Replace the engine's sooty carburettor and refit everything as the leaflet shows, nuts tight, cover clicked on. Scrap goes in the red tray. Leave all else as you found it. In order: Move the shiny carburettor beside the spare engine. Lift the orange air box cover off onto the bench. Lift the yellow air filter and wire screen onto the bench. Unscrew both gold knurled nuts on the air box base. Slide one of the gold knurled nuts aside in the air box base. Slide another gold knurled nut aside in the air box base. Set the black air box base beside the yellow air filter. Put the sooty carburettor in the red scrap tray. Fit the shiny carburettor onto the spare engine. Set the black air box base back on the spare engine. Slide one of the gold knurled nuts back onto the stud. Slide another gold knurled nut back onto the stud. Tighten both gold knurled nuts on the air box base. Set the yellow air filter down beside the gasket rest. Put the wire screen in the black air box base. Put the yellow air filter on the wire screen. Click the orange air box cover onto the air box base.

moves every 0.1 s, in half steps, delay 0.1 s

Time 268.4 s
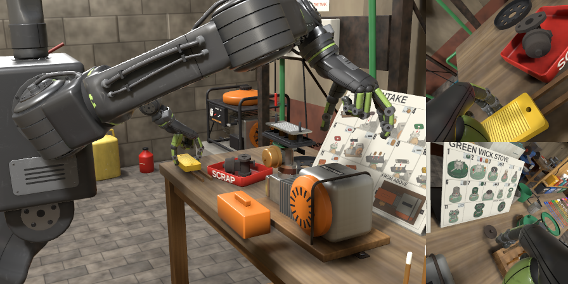C515 R562553467500600500585500448096t515491624i523602625m506603625r490541566l479539560e511506408 L474611619500600500408500460051t515488624i524422626m506422626r490460565l479461559e380540603

L498482498t501482498m500508498r500500497l501500497
L500468498t501482498i499510499m500510498r500500497l501499497
L500460498
L500454496r500500497l500500498
L504440492m499509498r500499497l500500498
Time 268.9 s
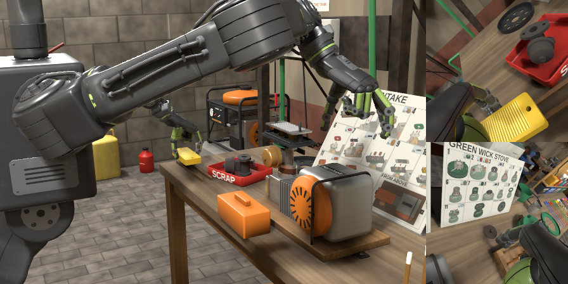C515 R562553467500600500585500448096t515491624i523602625m506603625r490541566l479539560e511506408 L474604619500600500408500460049t515487625i523423626m507423625r490460561l479460555e378539603

L507424488
L513410479
L522404467r500499498l500499498
L533408456
Re500498502 L539416444e545492511
